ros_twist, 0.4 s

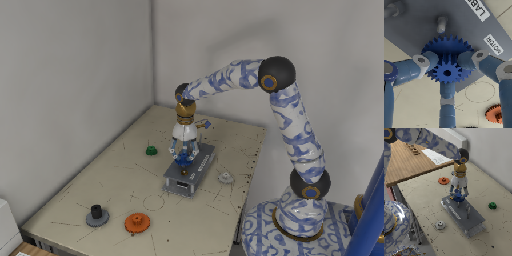R 469 -161 110, 1 -1 -100, -11 99 -1, 26, tips 0 -21 146, 18 11 146, -19 10 146. Base. Camera 293 730 785, 14 -84 -52, -98 -19 4

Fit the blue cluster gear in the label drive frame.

twist: {linear: {x: -0.001, y: 0.000, z: -0.024}, angular: {x: 0.00, y: 0.00, z: 0.00}}
gripper: {position: 0.011}
thumb: {thumb_x: 0.000, thumb_y: 0.000, thumb_z: 0.000}
index: {index_x: 0.000, index_y: 0.000, index_z: 0.000}
middle: {middle_x: 0.000, middle_y: 0.000, middle_z: 0.000}
cmd_vel: {linear: {x: 0.000, y: 0.000}, angular: {z: 0.000}}
